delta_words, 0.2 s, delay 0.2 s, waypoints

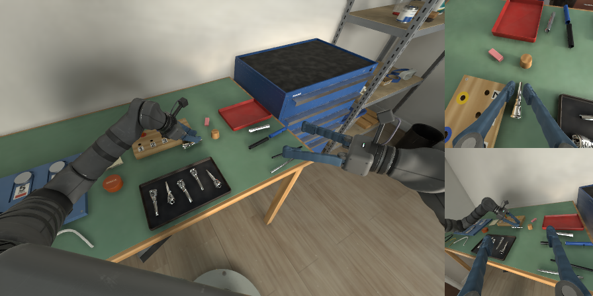R 202 349 337, -78 23 58, 61 12 78, 124. L -114 530 524, 45 79 41, 55 12 -82, 19. Camera 574, 0 75 66, 100 0 0

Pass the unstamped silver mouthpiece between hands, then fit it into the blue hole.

L right 1 down 25 tipaway 0
